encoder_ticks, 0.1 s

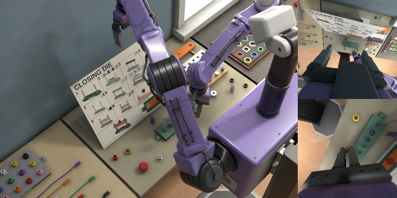R joints 103 32 58 122 -68 -66 154, 345 -53 82, -11 13 -99, 79 62 0, 15. L joints 143 -8 26 52 27 -112 61, 568 60 437, 0 0 -100, 0 -100 0, 94. Torso joints 700. Base. Camera -234 704 1496, 43 -39 -81, -69 -72 -2
3219,2410,2714,3434,1277,1296,3797,15,3674,1961,2339,2637,2353,778,2743,94,700,0,0,2048

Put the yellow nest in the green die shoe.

3167,2249,2754,3251,1316,1309,3848,0,3674,1960,2339,2635,2355,776,2745,94,700,0,0,2048
